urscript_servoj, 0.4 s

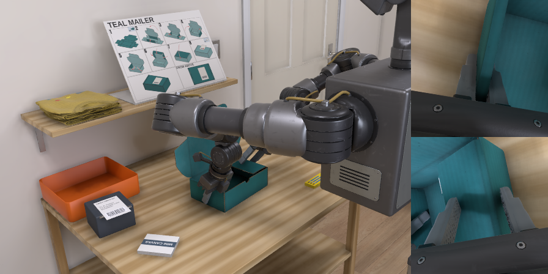R joints 87 23 -111 102 -33 -27 -21, 591 -41 80, 47 43 -77, 9 -89 -45, 52. L joints 89 20 -117 102 -63 -33 -2, 566 171 23, 43 6 -90, 12 -99 -1, 9. Torso joints 730. Camera -369 898 714, 73 -57 -37, -63 -77 -6
servoj([1.5266, 0.4101, -1.9348, 1.7886, -0.5821, -0.4749, -0.3655]) # right
rq_move(135) # right
servoj([1.5518, 0.3464, -2.0436, 1.7852, -1.0951, -0.5675, -0.0419]) # left
rq_move(234) # left
set_torso([0.730])

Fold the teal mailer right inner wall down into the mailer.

servoj([1.5622, 0.2454, -1.9804, 1.6981, -0.8042, -0.5141, -0.2721]) # right
rq_move(157) # right
servoj([1.5489, 0.3451, -2.0471, 1.7898, -1.0853, -0.5873, -0.0500]) # left
rq_move(255) # left
